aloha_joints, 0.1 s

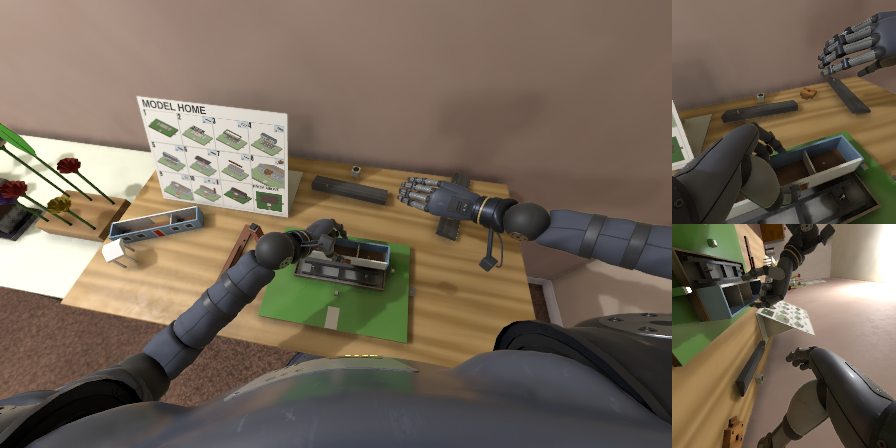R joints 21 82 -60 117 -136 -6 150, 468 -279 952, 73 5 -68, 17 95 25, 96, tips 15 -17 120, 21 110 121, 4 112 122, -13 112 119, -28 109 99. L joints 11 20 -48 112 22 -56 47, 400 -61 877, -16 -51 -84, -96 29 0, 30, tips 15 -15 124, 15 -76 126, 6 -44 63, -10 -42 56, -22 -42 51. Torso joints 784. Base. Camera 117 -9 1479, 51 -6 -86, -12 -99 0
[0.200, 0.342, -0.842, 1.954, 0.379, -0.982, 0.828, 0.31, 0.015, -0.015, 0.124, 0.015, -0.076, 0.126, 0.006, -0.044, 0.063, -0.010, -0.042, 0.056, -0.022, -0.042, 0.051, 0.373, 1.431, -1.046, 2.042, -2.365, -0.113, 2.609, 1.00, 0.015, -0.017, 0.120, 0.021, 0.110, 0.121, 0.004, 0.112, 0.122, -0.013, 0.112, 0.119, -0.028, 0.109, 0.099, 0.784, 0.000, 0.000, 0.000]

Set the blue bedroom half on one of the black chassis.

[0.199, 0.342, -0.842, 1.951, 0.379, -0.978, 0.826, 0.15, 0.016, -0.026, 0.123, 0.016, -0.065, 0.125, 0.006, -0.045, 0.063, -0.010, -0.042, 0.056, -0.021, -0.041, 0.052, 0.374, 1.431, -1.046, 2.041, -2.366, -0.113, 2.610, 1.00, 0.016, -0.018, 0.121, 0.021, 0.110, 0.121, 0.004, 0.112, 0.122, -0.012, 0.112, 0.119, -0.028, 0.110, 0.099, 0.784, 0.000, 0.000, 0.000]
